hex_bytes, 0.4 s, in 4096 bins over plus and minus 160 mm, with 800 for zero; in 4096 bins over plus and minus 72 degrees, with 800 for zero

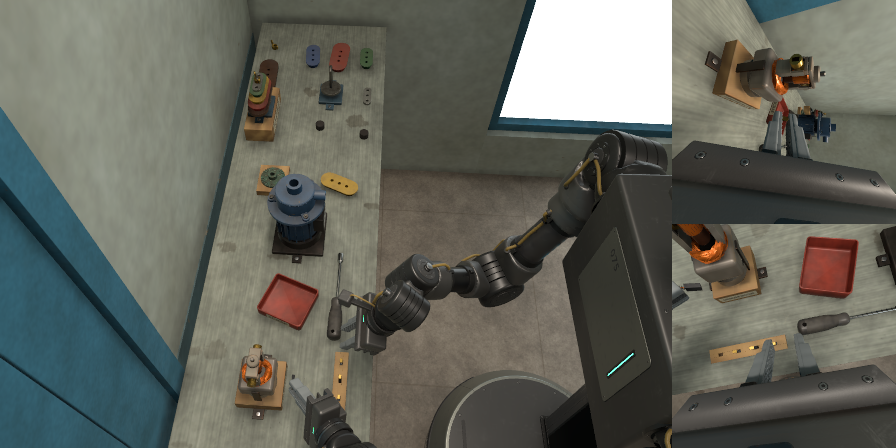R 6 1158 469, -50 86 7, 8 -3 100, 29. L -96 1138 353, -55 34 76, 10 -88 46, 8. Base. Camera 1265, -1 84 55, 100 1 0

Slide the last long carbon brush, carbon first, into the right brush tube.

7E45C888381C7F880CBD9A8779B7AF6657966A5FF2800800800
